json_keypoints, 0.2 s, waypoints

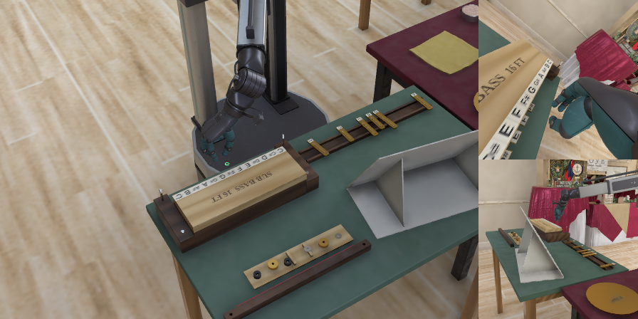R 591 -457 106, 0 0 -100, -11 -99 0, 17, tips 15 33 121, 24 65 123, 6 65 123, -9 31 78, -18 32 70. Base. Camera 1743 -938 1334, -64 30 -71, 48 87 -7
{"arm": {"points": [590.4, -456.7, 225.8, 593.0, -438.4, 105.8, 588.8, -475.1, 105.8], "thumb": [15.0, 32.9, 121.4], "index": [23.7, 64.7, 122.8], "middle": [6.0, 64.9, 122.5], "ring": [-8.6, 31.3, 78.2], "little": [-18.1, 32.4, 69.6]}, "base": [0.0, 0.0, 0.000]}

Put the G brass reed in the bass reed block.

{"arm": {"points": [584.9, -414.7, 231.8, 586.9, -395.3, 111.7, 582.7, -435.3, 112.0], "thumb": [15.0, 29.7, 121.8], "index": [23.8, 65.4, 122.9], "middle": [6.1, 65.7, 122.7], "ring": [-8.6, 31.4, 78.4], "little": [-17.9, 32.9, 70.5]}}
